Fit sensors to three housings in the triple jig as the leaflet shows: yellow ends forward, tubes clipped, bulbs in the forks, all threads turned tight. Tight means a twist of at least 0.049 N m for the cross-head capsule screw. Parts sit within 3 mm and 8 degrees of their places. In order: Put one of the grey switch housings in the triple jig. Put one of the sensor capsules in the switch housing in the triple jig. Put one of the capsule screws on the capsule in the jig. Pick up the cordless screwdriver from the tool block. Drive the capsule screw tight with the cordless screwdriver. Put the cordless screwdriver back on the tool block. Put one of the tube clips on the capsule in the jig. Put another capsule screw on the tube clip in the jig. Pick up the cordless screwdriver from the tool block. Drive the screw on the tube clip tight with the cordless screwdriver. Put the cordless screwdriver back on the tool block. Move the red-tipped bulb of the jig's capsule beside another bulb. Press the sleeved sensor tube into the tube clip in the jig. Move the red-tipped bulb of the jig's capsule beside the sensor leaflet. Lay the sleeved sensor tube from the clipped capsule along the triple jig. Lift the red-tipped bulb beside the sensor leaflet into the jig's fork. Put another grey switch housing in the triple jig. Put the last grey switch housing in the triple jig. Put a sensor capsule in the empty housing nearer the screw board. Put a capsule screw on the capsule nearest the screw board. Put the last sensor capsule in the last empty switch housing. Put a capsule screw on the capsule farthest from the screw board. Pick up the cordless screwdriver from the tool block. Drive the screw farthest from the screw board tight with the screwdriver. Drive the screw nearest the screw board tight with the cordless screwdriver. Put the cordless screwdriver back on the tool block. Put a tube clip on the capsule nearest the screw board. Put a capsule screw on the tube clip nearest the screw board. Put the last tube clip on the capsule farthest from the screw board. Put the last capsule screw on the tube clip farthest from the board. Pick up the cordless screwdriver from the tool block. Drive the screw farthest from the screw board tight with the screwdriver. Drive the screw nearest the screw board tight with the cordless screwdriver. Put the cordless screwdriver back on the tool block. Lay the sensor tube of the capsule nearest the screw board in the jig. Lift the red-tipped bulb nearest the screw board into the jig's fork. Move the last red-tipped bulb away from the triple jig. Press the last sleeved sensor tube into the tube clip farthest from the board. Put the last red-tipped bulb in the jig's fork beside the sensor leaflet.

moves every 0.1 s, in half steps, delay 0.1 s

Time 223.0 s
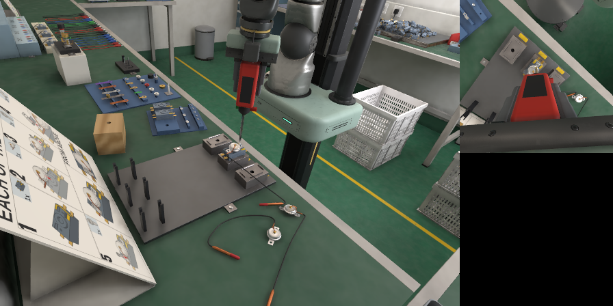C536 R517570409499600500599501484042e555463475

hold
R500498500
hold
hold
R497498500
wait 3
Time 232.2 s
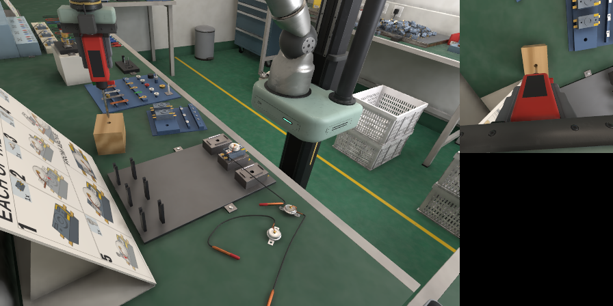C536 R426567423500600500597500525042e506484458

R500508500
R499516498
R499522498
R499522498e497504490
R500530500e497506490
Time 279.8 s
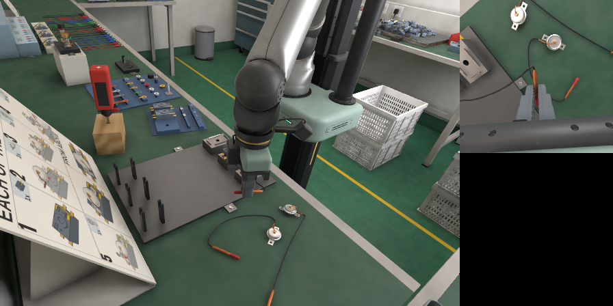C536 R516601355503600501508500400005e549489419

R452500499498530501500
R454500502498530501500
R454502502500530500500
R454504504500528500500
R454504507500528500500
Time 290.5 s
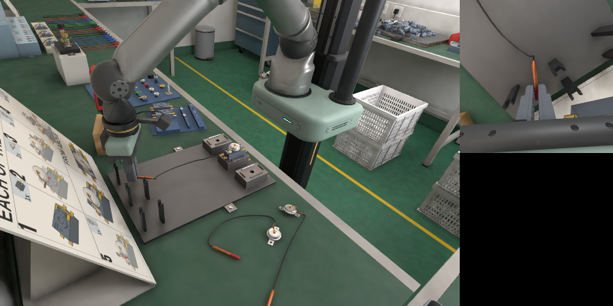C536 R454615375503600500507500400006e512506420

R501524502
R501508502
hold
hold
R500502500500500500516
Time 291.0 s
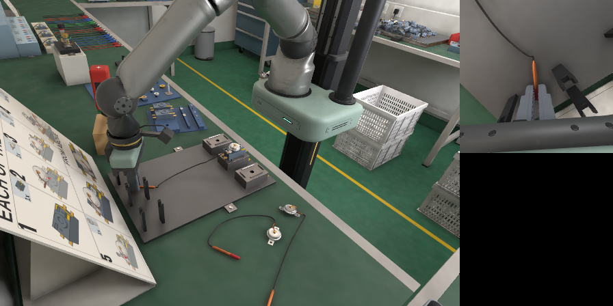C536 R454622376503600500507500400006e511509419

hold
hold
R500500500
R500496500
R500478500
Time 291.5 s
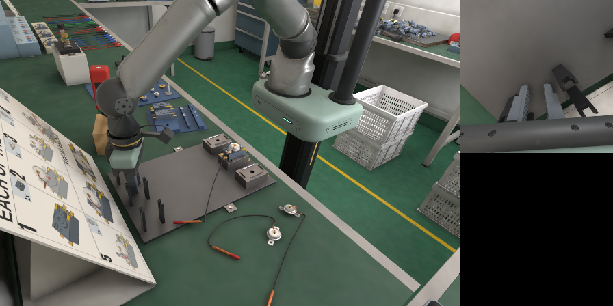C536 R454622376503600500507500400022e511509419

R500456500
R500440500
R503434500502498499500
R520432512503492500500
R541434523501484502500
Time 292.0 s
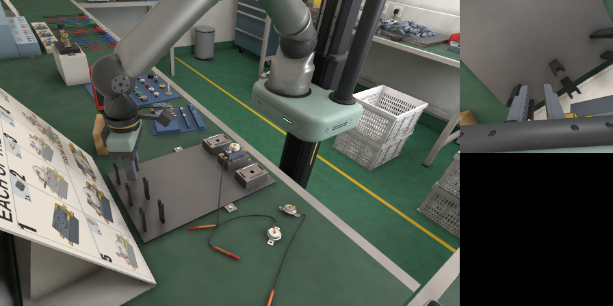C536 R455609376503600500508500400022e514503422

R562444537498474501500
R575456546498468501500
R584458550501466502500
R585458549501464502540
R584460550500464500540
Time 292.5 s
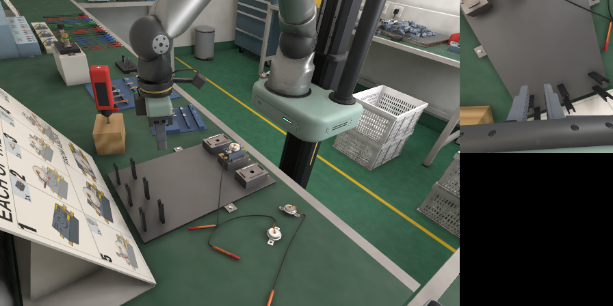C536 R472595386501600500532500405022e527484434

R579462548500468500540
R564470535500474500540
R542480525500482500540
R520492512500492500533
hold
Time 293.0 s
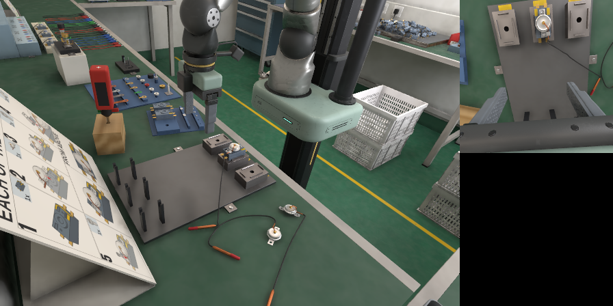C536 R490586398500600499556500417101e539471450

R500500500
hold
R500500500
hold
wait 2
R508504485
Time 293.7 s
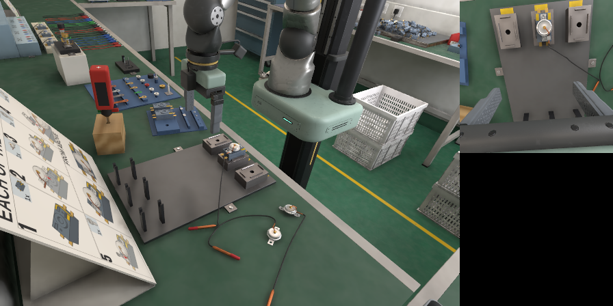C536 R491585398500600500557500418106e540471450

R521508469
R534514451
R543516436501498502500
R544518432
R544518434500500500500
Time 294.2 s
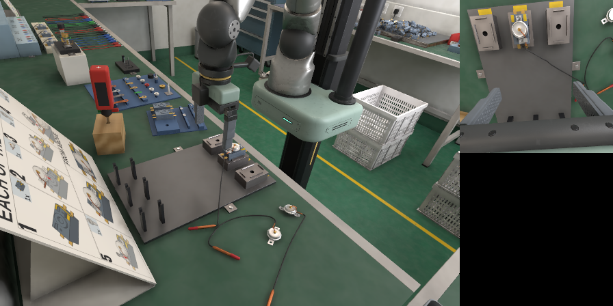C536 R499589386500600500557501418106e541473444

R534514451
R523508468
R510502484
hold
hold
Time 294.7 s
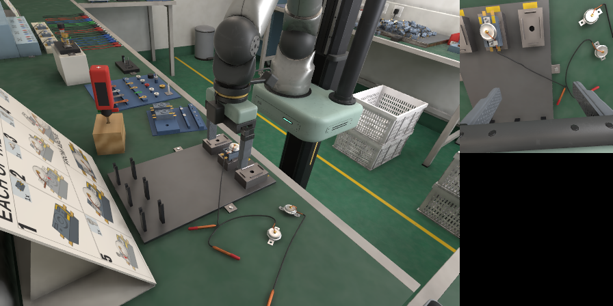C536 R506591376500600500557501418106e542477437

hold
hold
R511500483
R526500463
R539502444e518516469
R545500436e522520464
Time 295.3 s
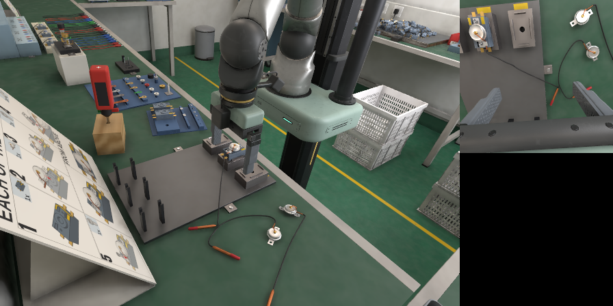C536 R510591371500600500557500418106e543478435

R539500444e517518470
R526500463
R513500481
hold
hold
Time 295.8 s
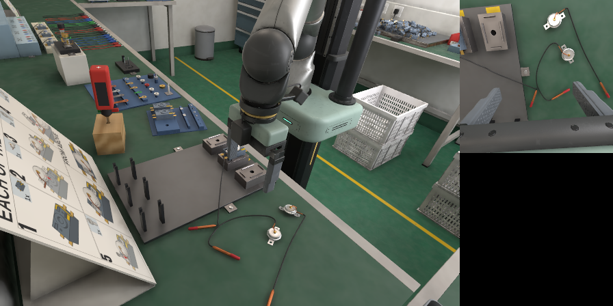C536 R518591360500600500557500418106e547482429

hold
R493508519500494500460
R486514543500488500460
R480520566499484498460
R476526583499478498460
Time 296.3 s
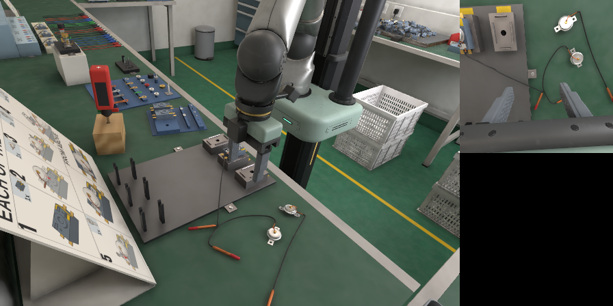C536 R516593366500600500562500422058e546480431

R474530590500476500465
R475530591500476500500
R475528591500476500500
R474528584500478500500
R482530559501484502500
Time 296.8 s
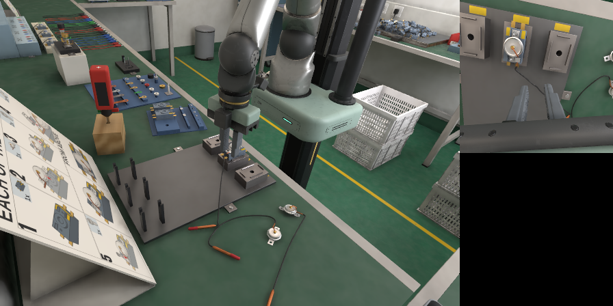C536 R508601391500600499578499438023e540475441

R490528535501492502500
R496516514502496499500
hold
hold
R502500499
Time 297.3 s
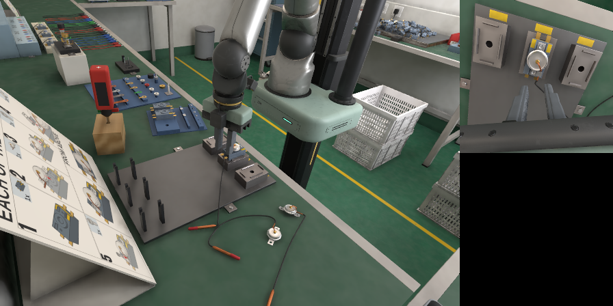C536 R506606398501600500582500443023e537475443

R500502500500500500503
R500508500
R502516499
R502518499
R500518500
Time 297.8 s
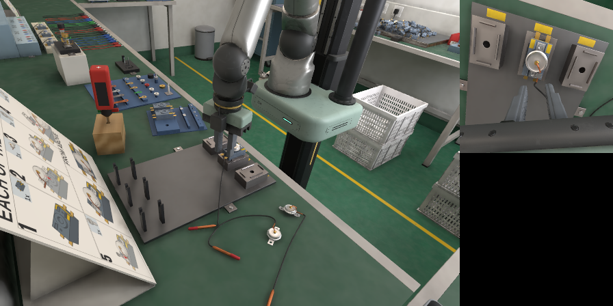C536 R506609397501600500582500443026e536476441

R500516500
R500514500
hold
hold
R500500500500500500483
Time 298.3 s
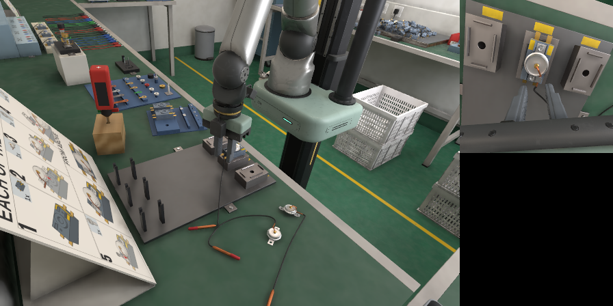C536 R506612398501600500582500443026e535478439

hold
hold
R500500500500500500497
hold
R500500500500500500504
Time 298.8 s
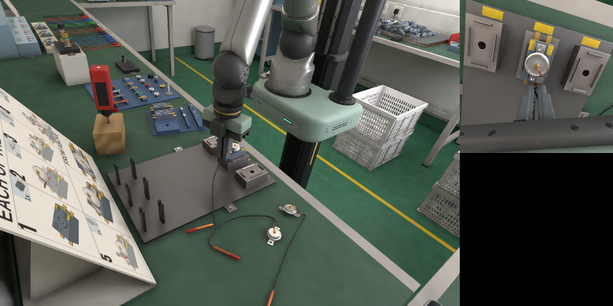C536 R506612398501600500582500443005e535478439

hold
hold
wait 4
R500500500500500500497
hold
hold
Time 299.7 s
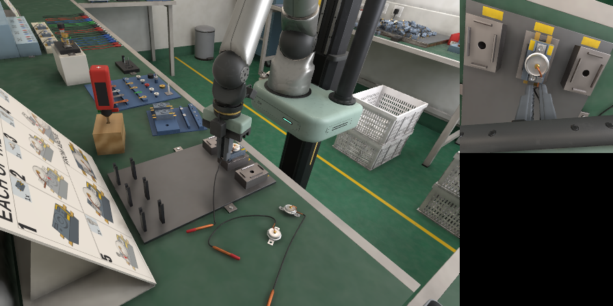C536 R506612398501600500582500443004e535478439

hold
R499500498
R497500497500500500490
R497500497
R499500498498502501506
hold
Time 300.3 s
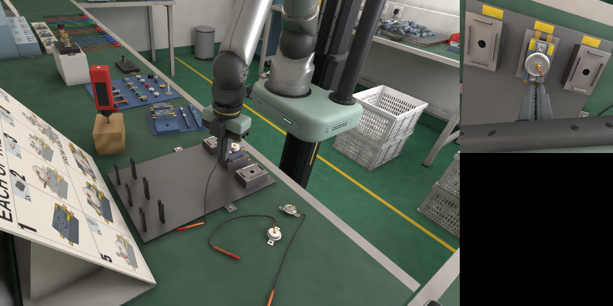C536 R506612397501600500582500443001e534478439

R502500499500500500497
hold
R499500498500500500504
hold
R500500500
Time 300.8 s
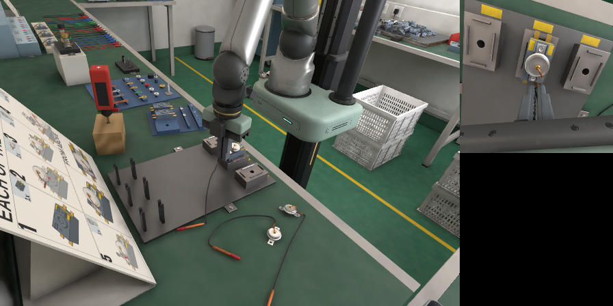C536 R506612397500600500582500443006e535478439

hold
R500500500500500500497
R500500500500500500506
hold
hold
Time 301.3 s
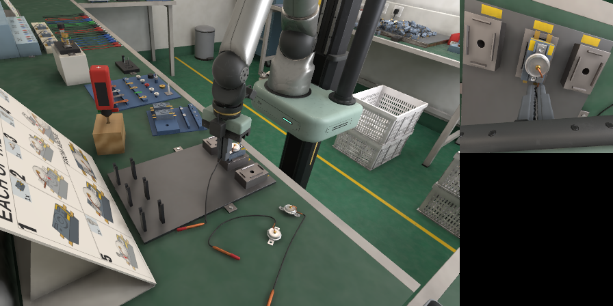C536 R506612397500600500582500443003e535478439

hold
hold
hold
R500500503
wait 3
R498500501
R497500503
